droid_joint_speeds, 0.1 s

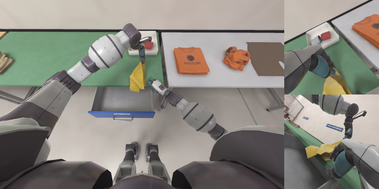R joints 10 40 -37 109 11 -3 19, 551 -65 815, 52 43 -74, 57 47 68, 36, tips 21 30 153, 30 86 155, 6 86 155. L joints 61 26 -58 94 44 -82 55, 706 -6 949, -26 -17 -95, -97 6 26, 0, tips 22 -47 154, 30 -62 155, 6 -61 153. Torso joints 555. Base. Head 0 63. Camera 110 0 1514, 45 0 -89, 0 -100 0

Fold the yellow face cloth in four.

[0.08, -0.19, -0.07, -0.12, -0.06, -0.06, -0.05, 0.70, 0.000, 0.000, 0.000, 0.000, 0.000, 0.000, 0.000, 0.000, 0.000, 0.00, 0.00, 0.00, 0.00, 0.00, 0.00, 0.00, 1.00, 0.000, 0.000, 0.000, 0.000, 0.000, 0.000, 0.000, 0.000, 0.000, 0.000, 0.000, 0.000, 0.00, 0.00, 0.00]
